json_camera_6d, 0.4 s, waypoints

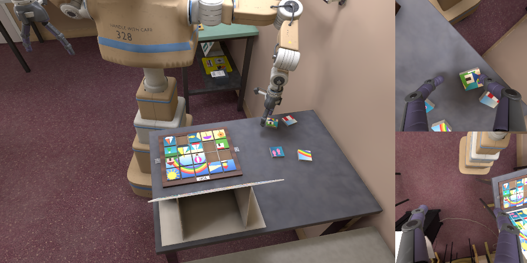R -479 -266 806, 1 66 75, 99 10 -10, 126, tips 0 -74 146, 0 74 147. L 313 -60 1126, 1 65 76, 55 -64 54, 68, tips 0 43 146, 0 -42 146. Base. Camera 860, -1 -66 -75
{"right": {"position": [-0.479, -0.266, 0.806], "rotation": [0.139, -0.747, 0.650, 0.990, 0.097, -0.100], "gripper": 0.126, "thumb": [0.000, -0.074, 0.146], "index": [0.000, 0.074, 0.147]}, "left": {"position": [0.313, -0.060, 1.126], "rotation": [-0.834, -0.415, 0.364, 0.552, -0.636, 0.540], "gripper": 0.068, "thumb": [0.000, 0.043, 0.146], "index": [0.000, -0.042, 0.146]}, "base": [0.000, 0.000, 0.000]}

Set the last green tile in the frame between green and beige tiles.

{"right": {"position": [-0.480, -0.265, 0.806], "rotation": [0.139, -0.746, 0.651, 0.990, 0.097, -0.101], "gripper": 0.126, "thumb": [0.000, -0.074, 0.146], "index": [0.000, 0.074, 0.147]}, "left": {"position": [0.346, -0.057, 1.143], "rotation": [-0.956, -0.214, 0.201, 0.293, -0.725, 0.624], "gripper": 0.068, "thumb": [0.000, 0.043, 0.146], "index": [0.000, -0.043, 0.146]}, "base": [0.000, 0.000, 0.000]}
